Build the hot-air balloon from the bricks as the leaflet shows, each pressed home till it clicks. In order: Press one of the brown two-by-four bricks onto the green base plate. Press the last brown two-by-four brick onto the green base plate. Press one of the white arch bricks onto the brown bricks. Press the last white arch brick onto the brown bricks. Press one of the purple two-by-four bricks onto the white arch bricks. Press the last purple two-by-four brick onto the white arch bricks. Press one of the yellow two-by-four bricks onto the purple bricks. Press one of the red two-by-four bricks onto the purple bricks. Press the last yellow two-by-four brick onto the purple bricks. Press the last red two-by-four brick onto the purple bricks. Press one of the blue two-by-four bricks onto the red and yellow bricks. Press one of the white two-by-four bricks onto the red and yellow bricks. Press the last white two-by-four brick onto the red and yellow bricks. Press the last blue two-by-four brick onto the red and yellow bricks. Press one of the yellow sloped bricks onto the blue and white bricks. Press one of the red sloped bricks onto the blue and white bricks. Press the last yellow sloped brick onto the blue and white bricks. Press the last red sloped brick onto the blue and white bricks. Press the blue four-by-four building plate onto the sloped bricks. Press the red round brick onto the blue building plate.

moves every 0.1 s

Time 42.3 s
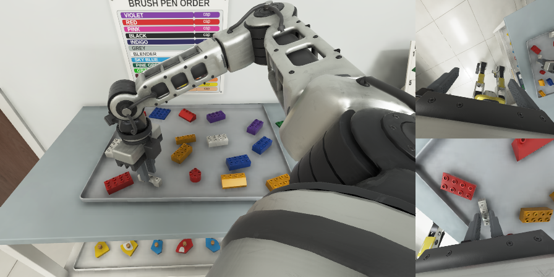C540 R461603334500600500536500593019e527523350 L409516249500600500560500580110e417474178 E447541

hold
R500501500
hold
hold
R500500500500501500481
hold
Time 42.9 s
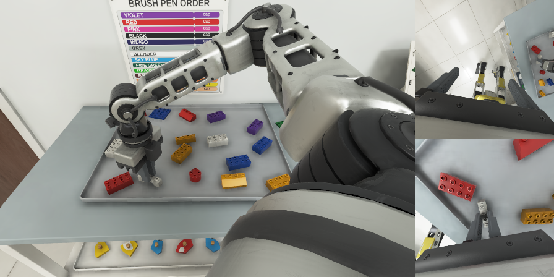C540 R461604334500600500536500593008e527524350 L409516249500600500560500580110e417474178 E447541

R500500500500500500500
hold
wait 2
R500494500
R500482500
R511474505500498500500
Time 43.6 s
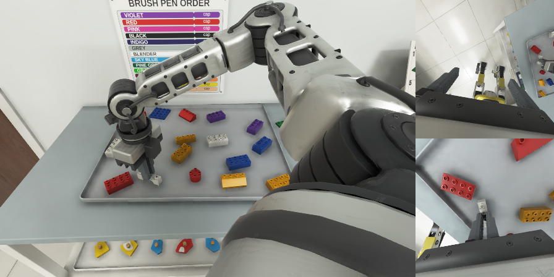C540 R461601334500600500536500593008e528523349 L409516249500600500560500580110e417474178 E447541

R530472512500496500500e539493498
R546478519500494500500e556500495
R556490523500492500500e563509489
R560497525500491499500
R561499525500490499500
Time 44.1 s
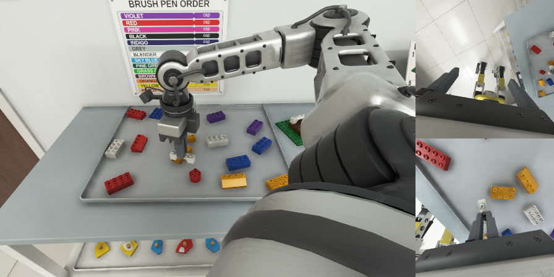C540 R486592345499600500524500597008e558526345 L409517249500600500560500580110e417474178 E447541

R562499526500489499500
R562498526500488499500
R561498526500488499500
R562498526500488499500e536525464
R562498526500488499500e529521466
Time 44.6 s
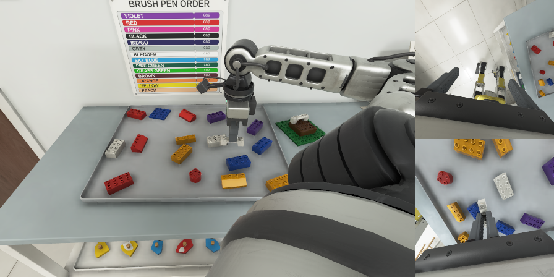C540 R520591359499600500502500600008e584540326 L409517249500600500560500580110e417474178 E447541

R562498526501488499500e522516470
R562498527501488499500e516512475
R562498527500488499500e512507480
R562499527500489499500e508504486
R563500526500490499500e506501490
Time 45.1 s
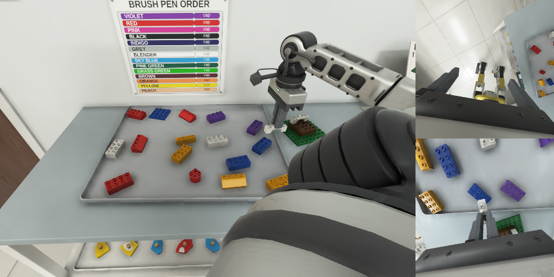C540 R553590373499600499480500598008e593547313 L409517249500600500560500580110e417474178 E447541

R562500526501491499500e503498496
R559500526501492499500e501494500
R550502522501494499500e499494504
R535506516501496499500e498495506
R520506510500497499500e497498506
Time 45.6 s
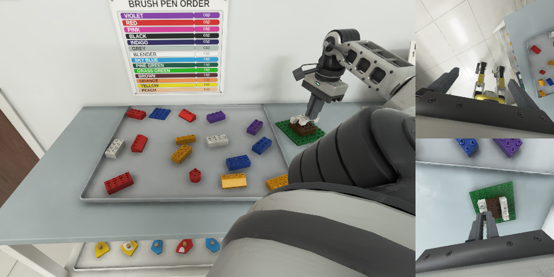C540 R581591384499600500468500595008e593545313 L409516249500600500560500580110e417474178 E447541

R508503505e498500503
Re500499500
hold
hold
R500507501500500500508
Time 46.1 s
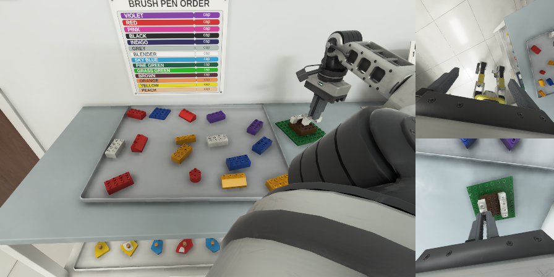C540 R583592385500600500466500594008e593544314 L409516249500600500560500580110e417474178 E447541

R501513502
R501512501
R500509500
R500505500501501500508
hold
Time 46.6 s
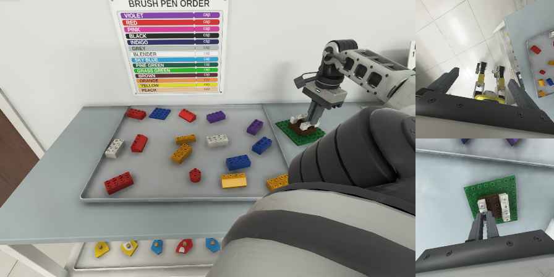C540 R584597385500600500467500594009e593545314 L409516249500600500560500580110e417474178 E447541

R500500500500500500500
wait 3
R499501500
R499505500
R499508500
R500507500
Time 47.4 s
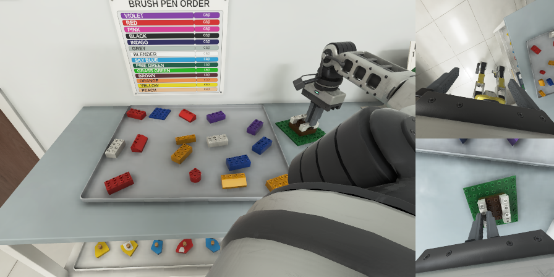C540 R583599386500600500467500594009e593545314 L409516249500600500560500580110e417474178 E447541

R500506500
R500505500500500500508
hold
R500502500
R500499500
R500498500
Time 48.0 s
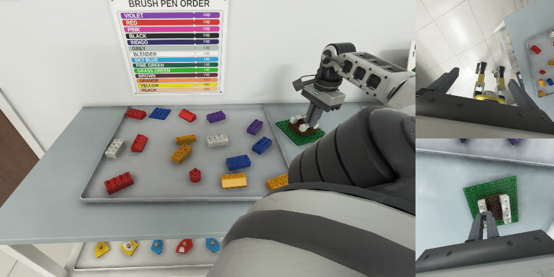C540 R583599385500600500467500594009e593545314 L409516249500600500560500580110e417474178 E447541

hold
hold
hold
R500500500500500500510
hold
hold
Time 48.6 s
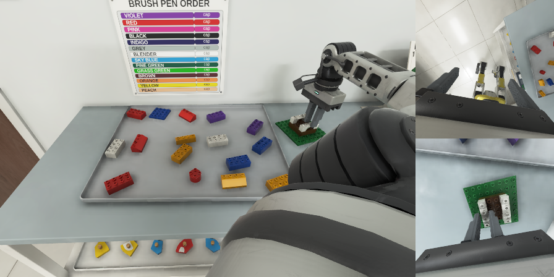C540 R583599385500600500467500594019e593545314 L409516249500600500560500580110e417474178 E447541

hold
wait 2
R495490502500500500511e498501503
R487482504500499500500e496499507
R468485509500498500500e491495516
R449492514500498500500e486492522
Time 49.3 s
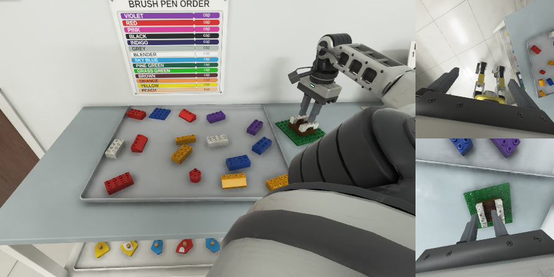C540 R576594388500600500465500594030e591544317 L409516249500600500560500580110e417474178 E447541

R439497517500497500500e480487530
R436500518500497500500e476484531
R436502517500497500500e472482531
R436504517500496501500
R436505518500496501500
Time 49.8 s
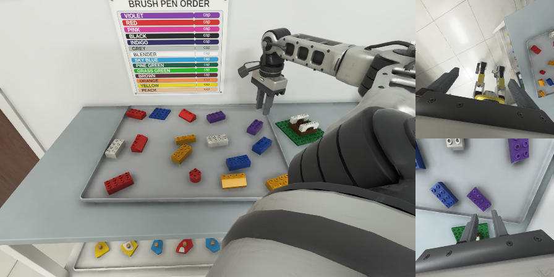C540 R541594397500600500460500592030e577535334 L409516249500600500560500580110e417474178 E447541

R437504518500497500500
R438503517500497500500
R442503516e447487522
R456506512501498501500e459492514
R472508508
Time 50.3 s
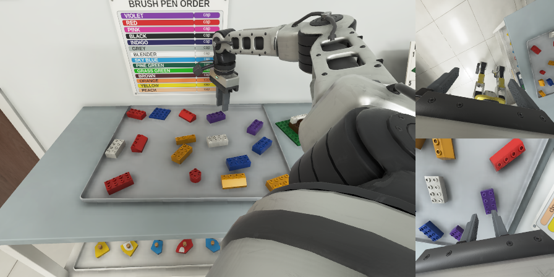C540 R510596405500600500455500590030e550527347 L409517249500600500560500580110e417474178 E447541

R487506504
hold
R500499500500500500500
hold
R500502500
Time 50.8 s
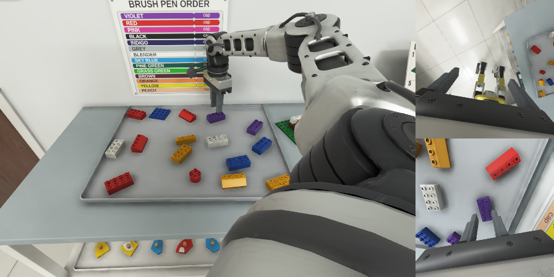C540 R507598406500600500455500589030e546527348 L409517249500600500560500580110e417474178 E447541

R501510501
R501517502
R501516501
R500510500
R500505500
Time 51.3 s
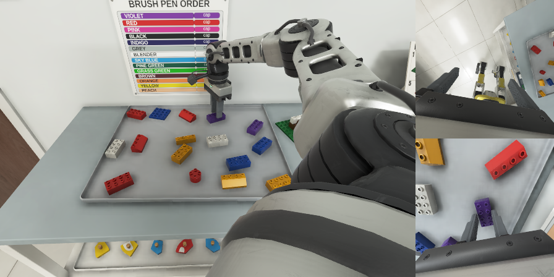C540 R507604407500600500455500589030e545529349 L409517249500600500560500580110e417474178 E447541

hold
R500500500
hold
hold
R500500500500500500482
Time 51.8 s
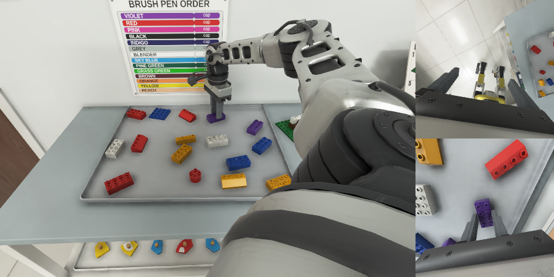C540 R507605407500600500455500589030e544529349 L409517249500600500560500580110e417474178 E447541

hold
hold
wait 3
R500498500
R500489500500501500500
R504478499500503500500
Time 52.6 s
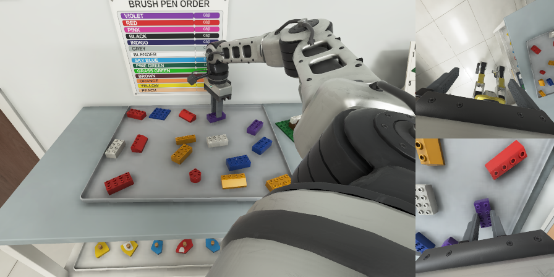C540 R507603407500600500456500590024e545529349 L409517249500600500560500580110e417474178 E447541

R519473493500513500500
R535474488500523500500
R548482486500531500500
R552491485499536500500
R550495486499537500500
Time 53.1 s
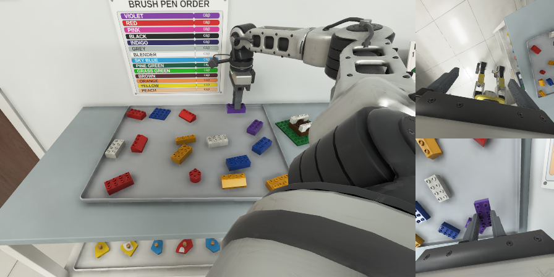C540 R527592401500600500500500600024e566530341 L409517249500600500560500580110e417474178 E447541

R548494488500537500500
R547495489500538500500
R547496489499538499500e524519478
R549498489499538499500e521522478
R550500489500537500500
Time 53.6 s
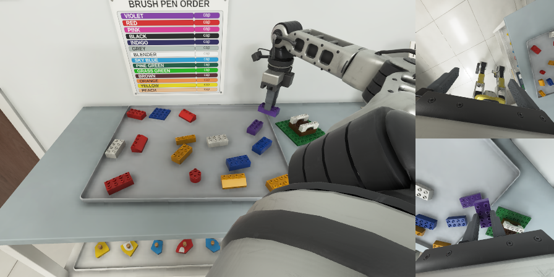C540 R553589395500600500566500575024e582540329 L409517249500600500560500580110e417474178 E447541

R553501489500535500500
R552501489500531499500
R541505491500522499500
R527508495499513500500
R513506498499506500500e501506496
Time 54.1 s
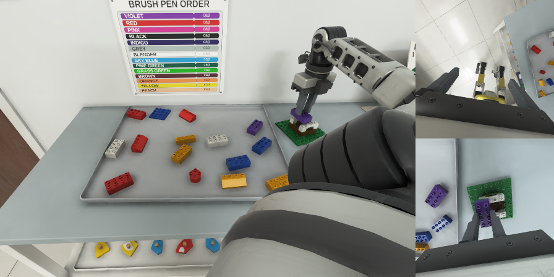C540 R577591390500600500594500534024e589545319 L409517249500600500560500580110e417474178 E447541

Re500503498
hold
hold
hold
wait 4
R499502501500500500508
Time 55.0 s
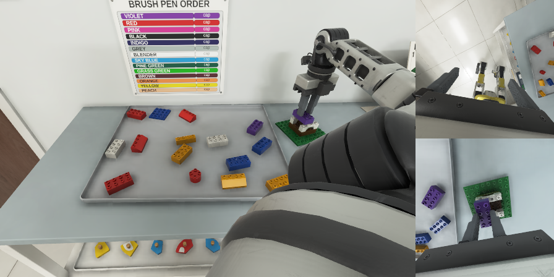C540 R578592389500600500594500533024e589546319 L409517249500600500560500580110e417474178 E447541

R499504501
hold
R500501500
R500501500501500500508
hold
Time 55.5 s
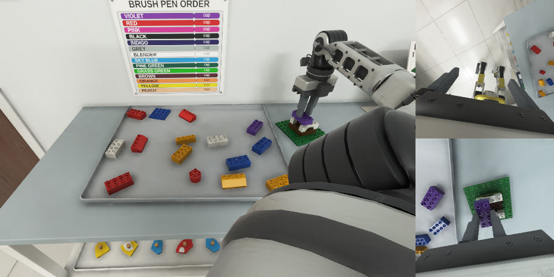C540 R577593390500600500594500533025e589546319 L409517249500600500560500580110e417474178 E447541

hold
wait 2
R501502499
R501505499
R500508500
R500510500
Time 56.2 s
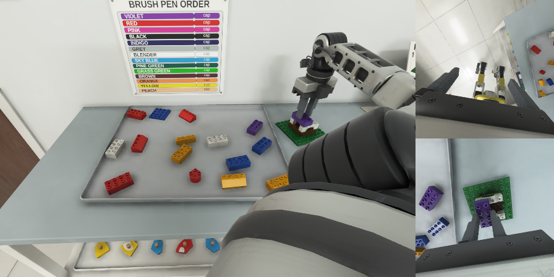C540 R578594390500600501594500533025e590546319 L409517249500600500560500580110e417474178 E447541

R500512500
R500511500499500500500
R500510500
R500505500
R500500500
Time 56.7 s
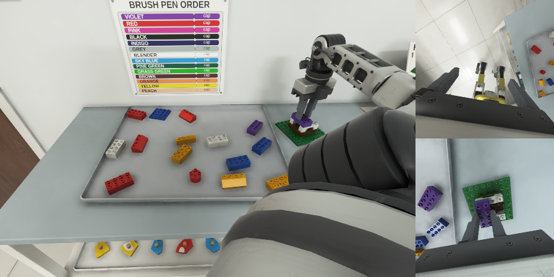C540 R578595390500600500594499533025e590546319 L409517249500600500560500580110e417474178 E447541

R500499500
hold
hold
hold
R500500500500500500510
R500499500500500500505
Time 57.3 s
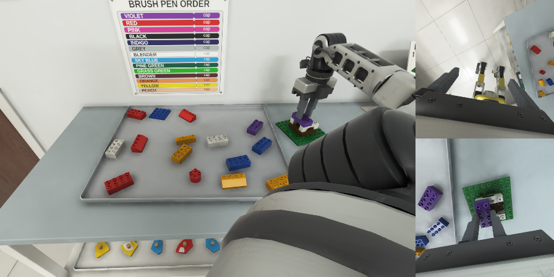C540 R578595389500600500594500533034e590546319 L409517249500600500560500580110e417474178 E447541

hold
R500500500
hold
hold
R497491500500498500532e499502500
R491483501500495500500e497500504
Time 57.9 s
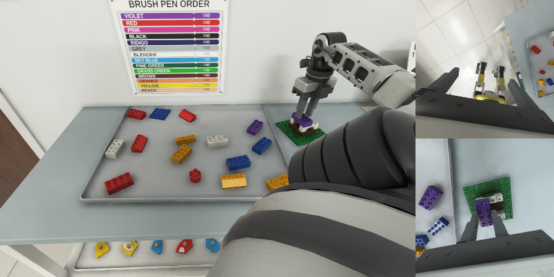C540 R577593389500600500594500534030e589546319 L409517249500600500560500580110e417474178 E447541

R474485502500489500500e495496508
R457491502500483500500e492493513
R446497502500478500500e489492516
R443502503500474500500
R448513503500475500500
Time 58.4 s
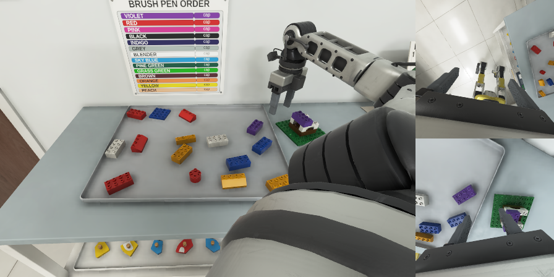C540 R554589391501600500577500564062e585542326 L409516249500600500560500580110e417474178 E447541

R457523502500479501500
R473525501500486501500
R486522501500492500500
R495513500
R500504500500499501500
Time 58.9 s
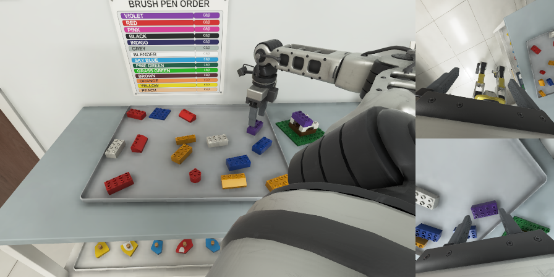C540 R540600391501600500559500581062e580537331 L409516249500600500560500580110e417474178 E447541

R501500500
hold
R500501500
R500507500
R500512500500499500500
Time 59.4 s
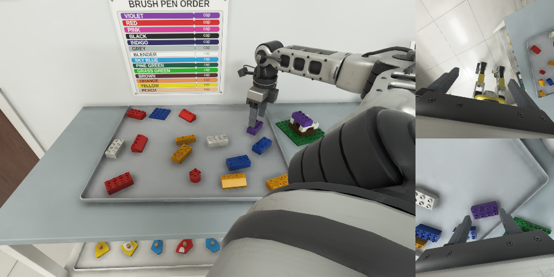C540 R540601391500600500559500581062e580538331 L409516249500600500560500580110e417474178 E447541

R500512501
R500509500
R500504500
R500501500
hold
hold
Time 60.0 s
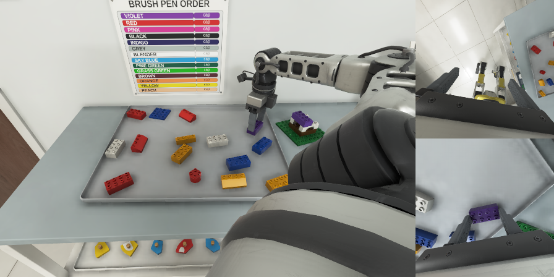C540 R540605391500600500558500581062e579537332 L409516249500600500560500580110e417474178 E447541

R500500500500500500482
hold
hold
hold
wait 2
R500495500
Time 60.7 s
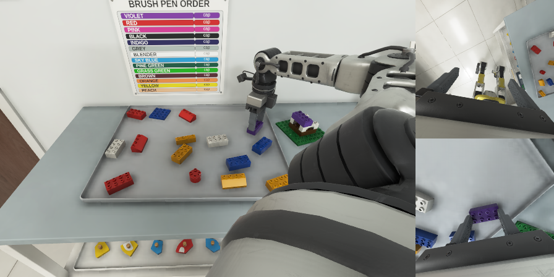C540 R541604391500600500558500581056e579537332 L409516249500600500560500580110e417474178 E447541

R500485500
R505473500500495500500
R513462500500486500500
R527462500500478500500
R542472501500471499500
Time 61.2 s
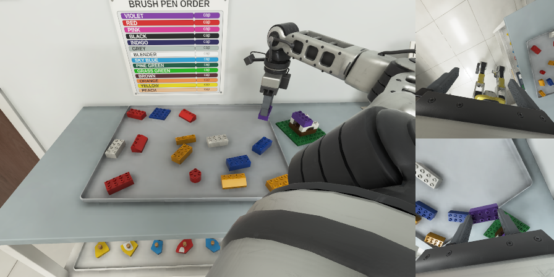C540 R549588392499600501536500593056e582539329 L409517249500600500560500580110e417474178 E447541

R553484502500466499500
R556493501500465499500e511508487
R556498501500467499500e509506489
R554501502500470500500e506503493
R545504501500476500500e504501496
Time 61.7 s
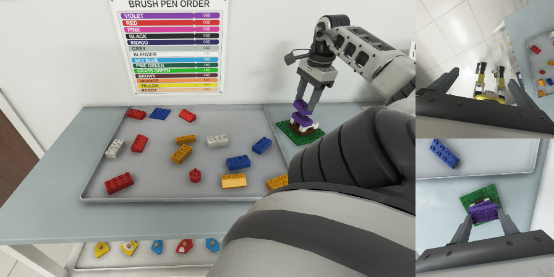C540 R579585392499600500477500597056e588542322 L409517249500600500560500580110e417474178 E447541

R531507501500485499500e502501497
R518507501500492499500
R507504500
hold
hold
hold
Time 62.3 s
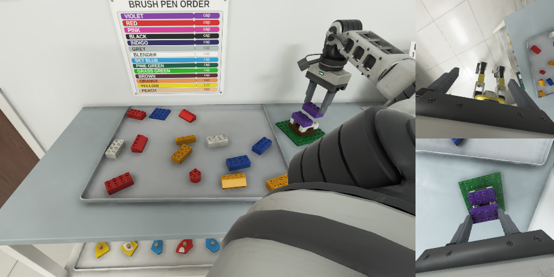C540 R586588392500600500467500594056e589542321 L409517249500600500560500580110e417474178 E447541

R500507500500500500508
R500513500
R499513499
R498509499
R498505500500500500508
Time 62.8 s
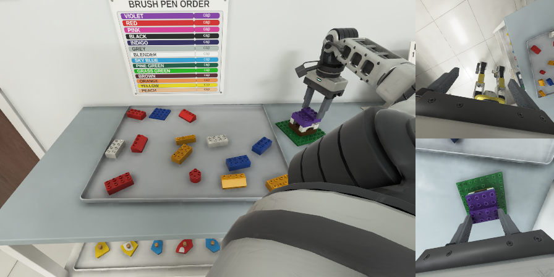C540 R585593392500600500467500594057e589543320 L409517249500600500560500580110e417474178 E447541

hold
hold
hold
R500504500
R500509500
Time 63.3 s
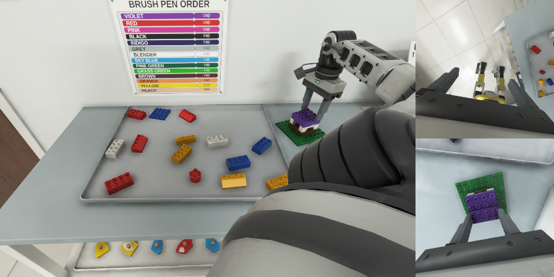C540 R585594392500600500467500594057e589543321 L409517249500600500560500580110e417474178 E447541

R500511500
R501512500
hold
hold
R501505500
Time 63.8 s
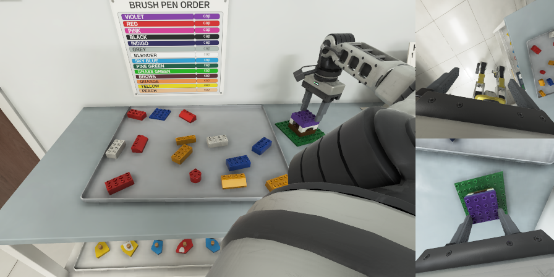C540 R585595393500600500467500594057e589543321 L409517249500600500560500580110e417474179 E447541

R501500500
R500499500
R500499499
hold
hold
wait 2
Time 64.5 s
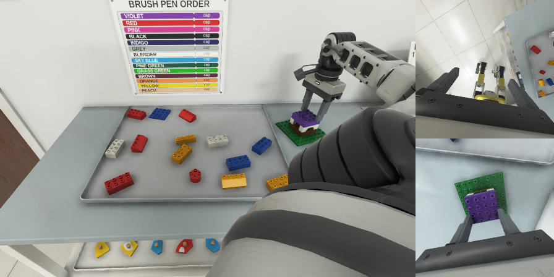C540 R585595392500600500467500594057e589542320 L409517249500600500560500580110e417474178 E447541

R500499500500500500510
R500499500500500500505
hold
hold
hold
hold
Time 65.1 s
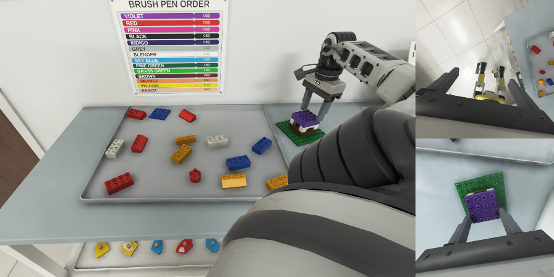C540 R585594392500600500467500594062e589542320 L409517249500600500560500580110e417474178 E447541

R497491499500501500500
R490483497500502500500e501501498
R473485492500505500500e501505498
R457491487500508500500
R447496484500511500500
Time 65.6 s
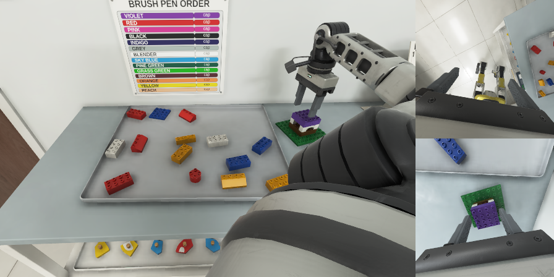C540 R574588389500600500474500596062e590543319 L409516249500600500560500580110e417474178 E447541

R443500481500513500500
R442503481500514500500e496502505
R441505481499515501500e492501510
R441507482499516501500e490497513
R442508482500517501500
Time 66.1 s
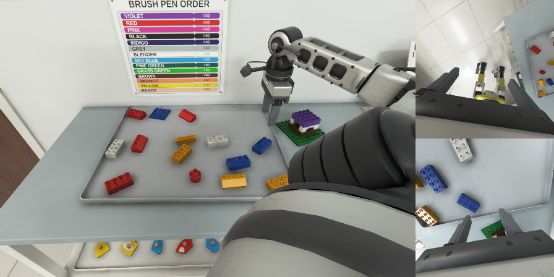C540 R542590379501600500501500600062e587543323 L410517249500600500560500580110e417474178 E447541

R442509482500518501500
R442510482500517500500
R441511482500516500500
R441510481500516501500
R442508482500516501500
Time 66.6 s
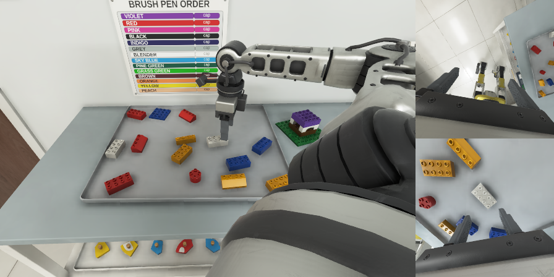C540 R510595368501600501532499595062e574534336 L409517249500600500560500580110e417474178 E447541

R443506482499514501500
R445505483499512501500
R449504484500510501500
R461506488500507501500
R476508492500504501500
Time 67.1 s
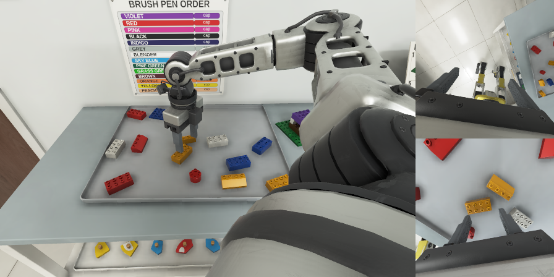C540 R483598360500600500551500586062e551526347 L409517249500600500560500580110e417474178 E447541

R489506496
hold
R499500501500500500500
hold
hold
